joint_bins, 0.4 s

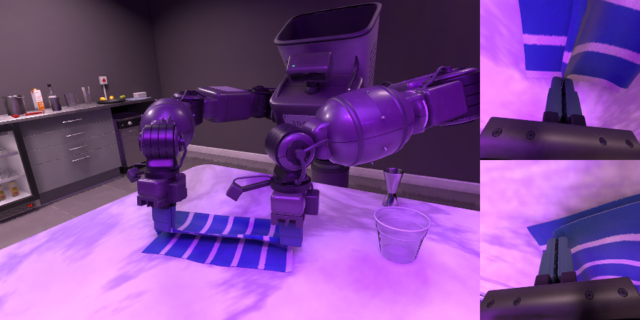R joints 123 36 -85 50 -85 78 -58, 897 -50 40, 16 4 -99, -97 -17 -16, 2. L joints 123 60 -92 78 104 -81 -30, 812 201 40, -1 0 -100, -95 -30 1, 3. Torso joints 106. Camera 1250 420 348, -77 -57 -30, -58 81 -6

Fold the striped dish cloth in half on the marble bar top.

126 107 129 87 129 128 107 0 122 120 129 110 127 129 117 12 128
